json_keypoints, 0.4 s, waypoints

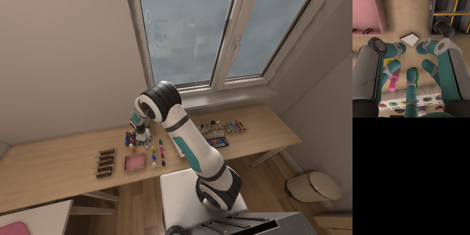R 485 307 93, 0 0 -100, 58 -82 0, 38, tips 0 -27 147, 26 -8 146, 16 22 147, -16 22 147, -26 -9 147. Base. Camera 17 173 907, 62 -14 -77, -21 -98 0
{"arm": {"points": [484.7, 307.6, 212.6, 467.8, 330.8, 92.5, 501.6, 283.2, 92.7], "thumb": [0.0, -27.3, 146.9], "index": [25.9, -8.4, 146.4], "middle": [15.9, 21.7, 146.7], "ring": [-16.0, 22.2, 146.6], "little": [-26.2, -8.8, 146.7]}, "base": [0.0, 0.0, 0.000]}

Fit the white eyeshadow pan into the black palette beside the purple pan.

{"arm": {"points": [483.9, 309.7, 167.7, 467.2, 333.4, 47.6, 501.2, 285.5, 47.8], "thumb": [0.0, -27.6, 147.1], "index": [26.2, -8.4, 146.5], "middle": [16.2, 22.0, 146.9], "ring": [-15.8, 22.5, 146.5], "little": [-26.5, -8.9, 146.8]}, "base": [0.0, 0.1, 0.000]}
